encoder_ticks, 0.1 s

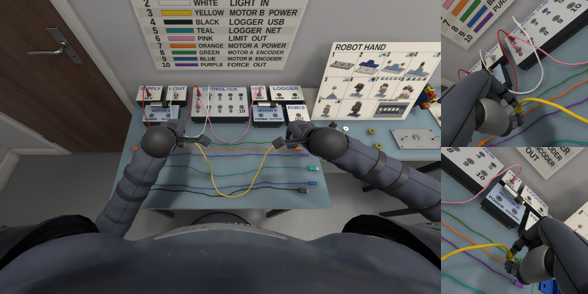R joints 14 58 -43 134 16 -78 60, 409 -238 115, 1 -6 -100, 100 -1 1, 0, tips 14 36 124, 16 58 126, 7 45 63, -10 43 56, -22 42 51. L joints 1 15 -29 131 -8 -94 30, 413 134 115, 1 5 -100, -100 -1 -1, 1, tips 14 -36 125, 16 -59 126, 7 -45 63, -11 -42 56, -22 -42 51. Torso joints 775. Base. Head 0 63. Camera 113 0 666, 45 0 -89, 0 -100 0
2203,2709,1558,3576,2230,1163,2733,0,14,36,124,16,58,126,7,45,63,-10,43,56,-22,42,51,2061,2222,1720,3539,1959,979,2395,1,14,-36,125,16,-59,126,7,-45,63,-11,-42,56,-22,-42,51,775,0,0,2048,2048,2766

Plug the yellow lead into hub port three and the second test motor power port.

2234,2701,1593,3519,2334,1255,2727,0,17,53,118,19,42,119,6,45,63,-10,43,56,-21,41,52,2110,2190,1751,3488,2048,1018,2414,0,16,-49,121,18,-46,122,7,-45,63,-11,-43,56,-22,-42,51,776,0,0,2048,2048,2765
